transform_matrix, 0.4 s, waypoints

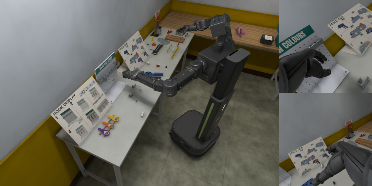R 432 -7 403, 28 79 -54, 93 -37 -7, 81, tips 13 -10 103, 18 89 104, 3 90 105, -11 90 102, -24 88 86. L 479 543 161, 34 -13 -93, -94 -11 -33, 31, tips 13 -31 105, 18 -74 106, 3 -75 106, -7 -28 56, -17 -29 51. Base. Camera -505 1230 1154, 55 -45 -70, -64 -77 0
right matrix: 0.261 0.925 0.275 0.432 0.482 -0.372 0.793 -0.007 0.836 -0.075 -0.543 0.403; gripper: 0.081; thumb: 0.013 -0.010 0.103; index: 0.018 0.089 0.104; middle: 0.003 0.090 0.105; ring: -0.011 0.090 0.102; little: -0.024 0.088 0.086
left matrix: 0.059 -0.937 0.344 0.479 -0.985 -0.110 -0.130 0.543 0.160 -0.331 -0.930 0.161; gripper: 0.031; thumb: 0.013 -0.031 0.105; index: 0.018 -0.074 0.106; middle: 0.003 -0.075 0.106; ring: -0.007 -0.028 0.056; little: -0.017 -0.029 0.051
base: 0.000 0.000 0.000

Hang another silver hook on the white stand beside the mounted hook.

right matrix: 0.260 0.925 0.276 0.432 0.481 -0.372 0.794 -0.007 0.837 -0.073 -0.542 0.403
left matrix: 0.320 -0.803 0.502 0.470 -0.783 -0.523 -0.338 0.482 0.534 -0.285 -0.796 0.034; gripper: 0.030; little: -0.016 -0.028 0.051
